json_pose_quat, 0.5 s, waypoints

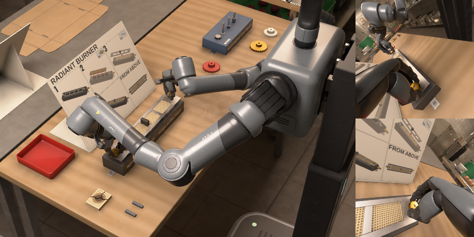R 521 -47 905, 1 0 -100, 71 -70 0, 17, tips 17 28 124, 25 61 125, 6 63 124, -13 42 57. L 537 296 903, 0 -1 -100, 30 95 -1, 17, tips 18 -29 123, 25 -62 124, 6 -63 124, -14 -43 56. Camera -265 1338 2277, 35 -64 -69, -88 -48 0
{"right": {"position": [0.521, -0.047, 0.905], "rotation": [0.001, -0.923, -0.386, -0.003], "gripper": 0.017, "thumb": [0.017, 0.028, 0.124], "index": [0.025, 0.061, 0.125], "middle": [0.006, 0.063, 0.124], "ring": [-0.013, 0.042, 0.057]}, "left": {"position": [0.537, 0.296, 0.903], "rotation": [0.001, 0.151, 0.989, -0.003], "gripper": 0.017, "thumb": [0.018, -0.029, 0.123], "index": [0.025, -0.062, 0.124], "middle": [0.006, -0.063, 0.124], "ring": [-0.014, -0.043, 0.056]}}

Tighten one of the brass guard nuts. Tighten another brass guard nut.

{"right": {"position": [0.522, -0.048, 0.905], "rotation": [-0.002, -0.956, -0.293, 0.003], "gripper": 0.002, "thumb": [0.019, 0.048, 0.117], "index": [0.024, 0.051, 0.121], "middle": [0.006, 0.054, 0.121]}, "left": {"position": [0.539, 0.295, 0.904], "rotation": [0.000, 0.254, 0.967, -0.002], "gripper": 0.003, "thumb": [0.018, -0.045, 0.118], "index": [0.024, -0.054, 0.122], "middle": [0.006, -0.055, 0.121], "ring": [-0.013, -0.043, 0.056]}}
